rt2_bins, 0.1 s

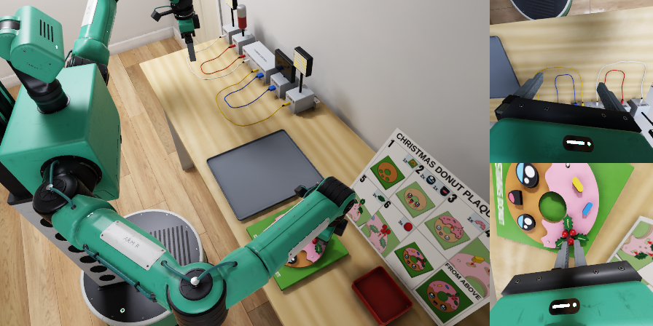R 678 -368 59, 0 0 -100, 70 71 0, 11. L 421 353 260, 0 0 -100, 0 100 0, 110. Base. Camera 425 -756 925, 9 63 -77, 98 -20 -6

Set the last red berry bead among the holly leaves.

0 128 128 127 128 128 128 255 128 128 128 128 128 128 0 128 128 128
